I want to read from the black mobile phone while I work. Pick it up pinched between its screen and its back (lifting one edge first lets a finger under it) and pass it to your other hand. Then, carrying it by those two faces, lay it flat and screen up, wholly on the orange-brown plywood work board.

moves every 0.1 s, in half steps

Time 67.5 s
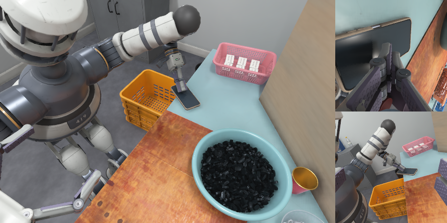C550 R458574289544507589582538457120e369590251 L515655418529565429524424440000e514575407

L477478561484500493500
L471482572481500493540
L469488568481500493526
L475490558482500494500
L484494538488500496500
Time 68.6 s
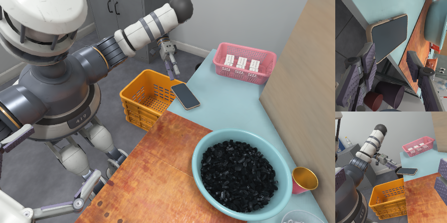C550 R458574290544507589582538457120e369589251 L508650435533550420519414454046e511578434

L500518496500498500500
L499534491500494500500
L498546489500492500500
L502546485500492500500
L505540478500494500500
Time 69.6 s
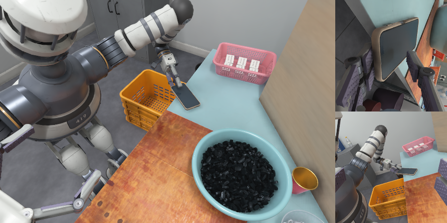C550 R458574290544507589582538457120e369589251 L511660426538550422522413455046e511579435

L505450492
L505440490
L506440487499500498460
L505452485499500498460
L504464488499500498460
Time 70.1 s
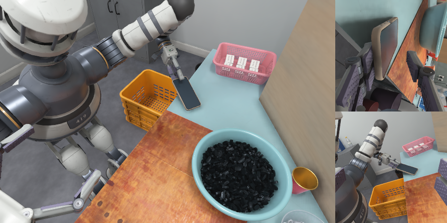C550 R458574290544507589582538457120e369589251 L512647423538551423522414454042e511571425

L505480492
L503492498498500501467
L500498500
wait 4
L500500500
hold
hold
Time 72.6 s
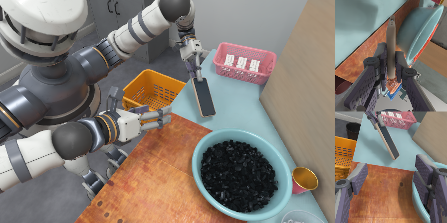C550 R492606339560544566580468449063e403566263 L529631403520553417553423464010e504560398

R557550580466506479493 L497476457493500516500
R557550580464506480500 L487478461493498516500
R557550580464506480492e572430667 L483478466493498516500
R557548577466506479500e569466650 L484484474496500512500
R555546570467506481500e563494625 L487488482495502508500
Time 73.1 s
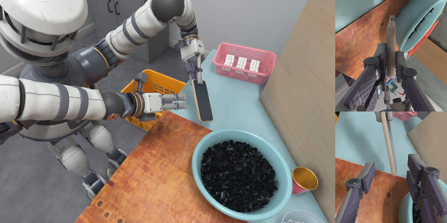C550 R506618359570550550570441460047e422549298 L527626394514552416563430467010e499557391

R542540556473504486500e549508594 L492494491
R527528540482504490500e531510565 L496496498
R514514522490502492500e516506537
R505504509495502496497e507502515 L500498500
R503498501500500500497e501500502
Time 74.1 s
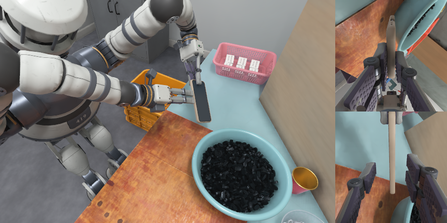C550 R513624368575551541564431468044e429551313 L526625393512551415564430468010e499557390

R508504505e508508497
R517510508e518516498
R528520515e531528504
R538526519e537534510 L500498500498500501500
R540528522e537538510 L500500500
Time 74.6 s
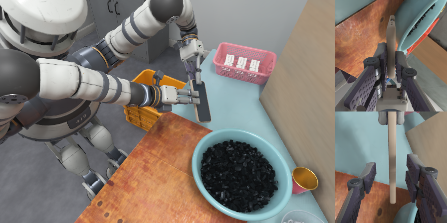C550 R519628372575551541565431468044e435555314 L526625393512551415564431468010e499557390

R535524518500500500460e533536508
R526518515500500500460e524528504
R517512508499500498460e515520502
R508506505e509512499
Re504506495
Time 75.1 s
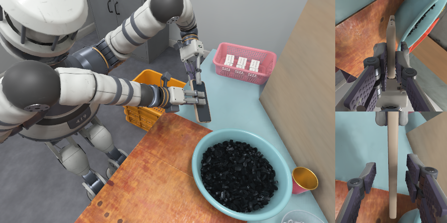C550 R524632375575551541564430468044e440562315 L526625393512551415564431468010e499557390

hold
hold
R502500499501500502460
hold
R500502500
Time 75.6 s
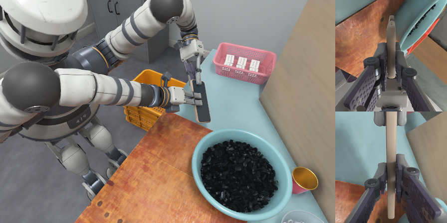C550 R524632374575551541565431468010e440562314 L526625393512551415565431468010e499557390

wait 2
L500498500499500498540
L500498500499500498540
R500500500500500500500 L500498500499500498540
L500498500499500498540
L500500500500500500540
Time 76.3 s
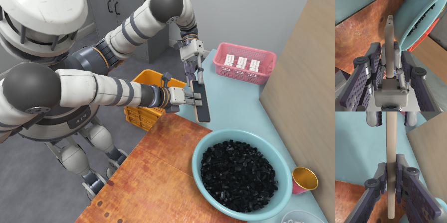C550 R524632374575551542565431468010e441562314 L526625393512551415564431467043e499557390

R500498500 L500502500500500500530
hold
hold
hold
hold
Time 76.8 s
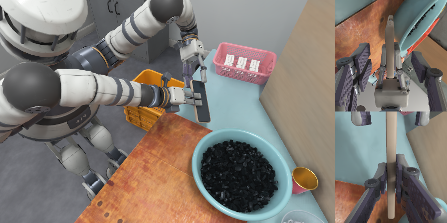C550 R524632375575551541565431468010e441562314 L526625393512551415564431467060e499557390

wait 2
L499498503
L498494508
R497498499 L496486521
R494498499 L495478538
R482496490496498498500e492494484 L498470553500500500505e503492536
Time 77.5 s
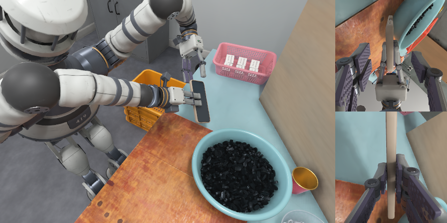C550 R524632374575551541565431468010e440562314 L525622398512551415564431467060e499555393

R465496477491496496500e485490465 L504464563e506494543
R449498459486494497500e478488441 L516464563500500500519e508496547
R438500442483494496500e469486427 L529466562e510500550
R433506426481492495500e462484427 L532474551500500500520e510504543
R438512418481490495500e456484433 L525482534
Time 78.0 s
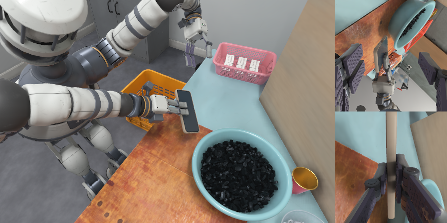C550 R511632363576553539563425479010e434559300 L530614412512552415564431467080e501555404

R441516412479490496500e453488435 L513490518
R445522407479492496500e451492436 L507496507
R448524405478492495500
R453524405478492495500
R457526404479492496500
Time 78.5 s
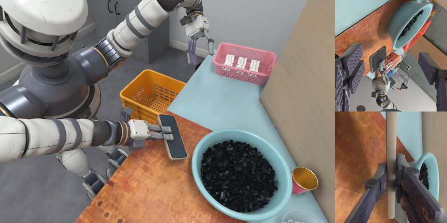C550 R497637338575556535560420500010e422558283 L532613415512551415564431467080e501556407

R462528404479492496500
R466532406481492495500
R470534406480492494500
R478538415481492495500
R489542429483494496500
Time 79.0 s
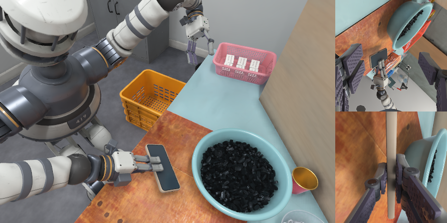C550 R490645315575558531556419517010e409564268 L532613414512551415564431467080e501555407

R496542448488496496500
R500540469494500494500
R499530487
R498522497501500497500
R499512498
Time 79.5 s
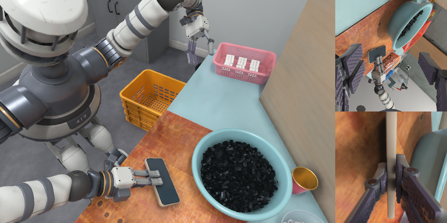C550 R489654310577556530553417521010e409573262 L532613415512551415564431467080e501555407

hold
hold
R498500501500500500510
R498500501500500500505
hold
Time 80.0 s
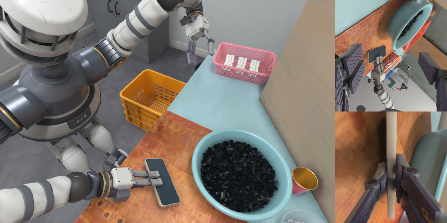C550 R489654310578556530552417521011e408574261 L532613414512551415564431467080e501555407

hold
hold
hold
R500500500500500500520
hold
R500500500501500502530
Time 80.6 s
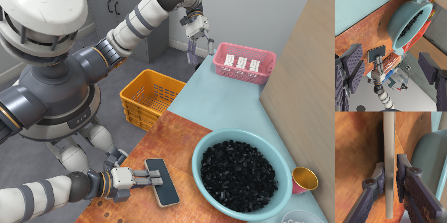C550 R489654310577556530552417521016e409574261 L532613414512551415564431467080e501555407

R501500502498500508500
R501502502495500515500
R500504500490500525500
R498504497487500532500
R496504498486500534500
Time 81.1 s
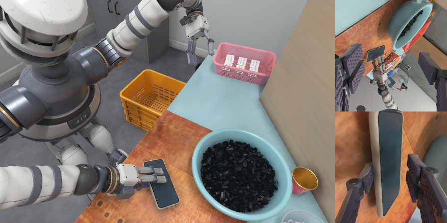C550 R489655309565571526566430526046e414563271 L532613414512551415564431467080e501555406

R494506499486500534500
R493504497487500529500
R490502495490502522500
R484496493496502512500
R479492492
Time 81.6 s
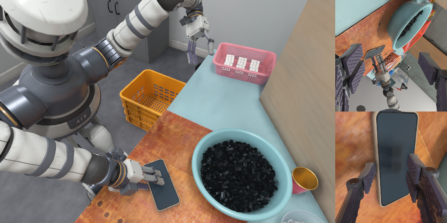C550 R486655308551584519578446530046e419553287 L532613415512551415564431467080e501555406

R485492495
R494496499
hold
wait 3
Re497504492
Re496504490
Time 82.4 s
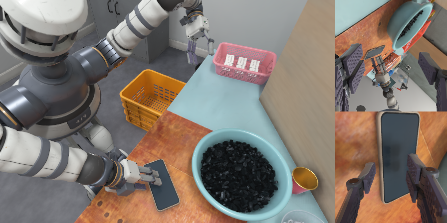C550 R485654308551584519578446530046e417552286 L532613414512551415564431467080e501555407

Re497506488
Re494508483
Re490514469
Re481532439
Re470560406
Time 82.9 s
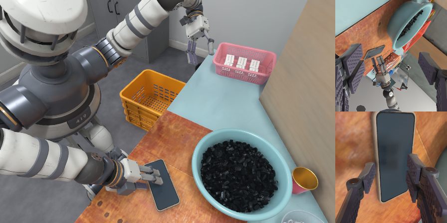C550 R486653308552583520577444530046e416553284 L532613415512551415564431467080e501555407

Re461588380
R480510503e457608376
R487504501501496506507e463608403
R493488497501498497500e464576438
R486466492501500494534e455532465
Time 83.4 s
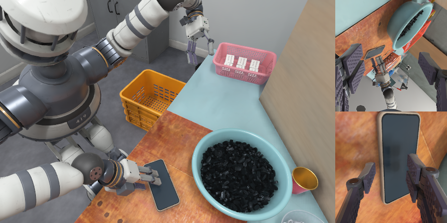C550 R485654308550584520579446530046e407574260 L532613414512551415564431467080e501555407

R480440491504500491500e443492484
R481422493504500488500e437476494
R484412493504500488500e436480495
R482412494504500491500e437498489
R482426494505500492500e448512488
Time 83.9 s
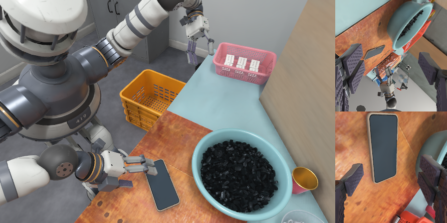C550 R480635306558578522573438528080e392572257 L532613415512551415564431467080e501555407

R485450495e465516489
R493474497501500497500
hold
R501498502
hold
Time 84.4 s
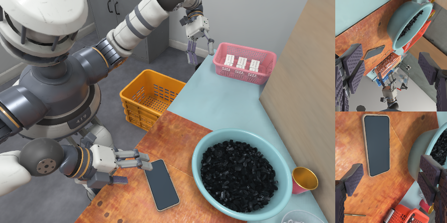C550 R478628305560577523572436528080e387574256 L532613414512551415564431467080e501556407

hold
R500500500
hold
hold
hold
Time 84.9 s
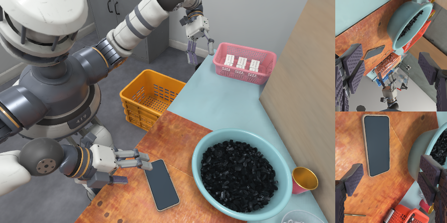C550 R478628305560577523572436528080e387574256 L532613414512551415564431467080e501556407

done
